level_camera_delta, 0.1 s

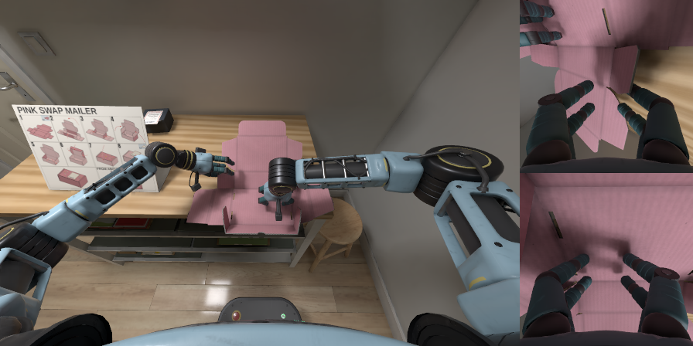R 54 525 326, 0 95 31, -100 0 1, 44, tips 19 -30 131, 19 30 131, -19 30 131, -19 -30 131. L -121 475 417, 66 67 34, -75 58 31, 35, tips 19 27 131, 19 -25 131, -19 -25 131, -19 25 131. Base. Head 0 50. Camera 549, 0 77 64, 100 0 0

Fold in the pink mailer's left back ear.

R500510500500501500501t501503500i500503501m500500500r500500500 L526486491504494511499t500499500i500500500m500500500r500500500 B500500500
